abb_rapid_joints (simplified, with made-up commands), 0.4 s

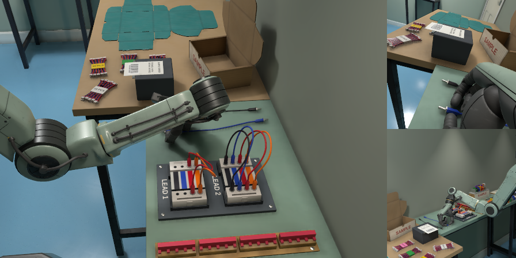R joints -10 24 84 44 -108 -49, 526 229 -2, -37 5 -93, 16 99 -1, 6, tips 22 38 128, 24 74 131, 8 52 89, -13 48 80. Torso joints 557. Base. Camera 516 -525 633, 8 77 -64, 100 -9 1
MoveAbsJ [-9.9,24.1,83.7,44.1,-108.0,-49.4], v10, fine, tool0;
g_MoveTo 5.9;
Set_thumb [22.2,38.4,128.3];
Set_index [23.8,74.4,130.6];
Set_middle [8.0,52.4,89.3];
Set_ring [-13.4,48.1,79.7];
Set_torso [557.4];
Set_base [0.0,0.0,0.0];

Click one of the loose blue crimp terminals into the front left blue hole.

g_MoveTo 0.5;
Set_thumb [22.3,42.3,128.6];
Set_index [24.8,69.4,130.6];
Set_middle [8.0,52.5,89.5];
Set_ring [-13.4,48.0,79.7];
Set_base [-0.2,0.0,0.0];
